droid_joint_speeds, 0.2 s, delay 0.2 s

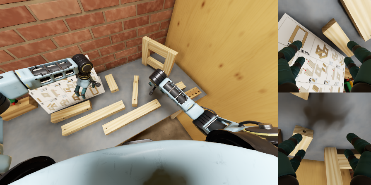R joints 19 22 -35 103 5 -98 -12, 494 -200 870, 34 -26 -91, 69 72 5, 82, tips 18 -49 131, 19 49 131, -19 49 131, -19 -49 131. L joints 83 44 -102 91 73 -91 25, 492 283 925, -4 35 -94, -90 39 18, 84, tips 18 50 131, 19 -50 131, -19 -50 131, -19 50 131. Torso joints 765. Base. Camera 121 -8 1449, 51 -7 -86, -13 -99 0

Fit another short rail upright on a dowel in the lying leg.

[0.10, 0.04, 0.31, -0.54, 0.02, 0.06, 0.21, 0.26, 0.000, 0.000, 0.000, 0.000, 0.000, 0.000, 0.000, 0.000, 0.000, 0.000, 0.000, 0.000, 0.00, 0.00, 0.00, 0.00, 0.00, 0.00, 0.00, 0.25, 0.000, 0.000, 0.000, 0.000, 0.000, 0.000, 0.000, 0.000, 0.000, 0.000, 0.000, 0.000, 0.000, 0.000, 0.000, 0.00]
